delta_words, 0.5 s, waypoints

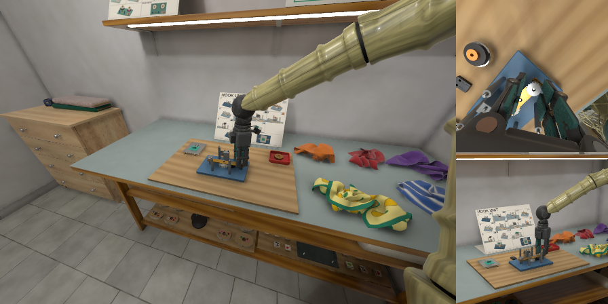R 55 387 544, 0 100 0, 16 1 -99, 33. Base. Head -7 32. Camera 465, 0 54 84, 100 0 0

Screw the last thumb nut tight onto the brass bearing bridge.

R right 1 down 1 near 1 ccw 67 B500500500
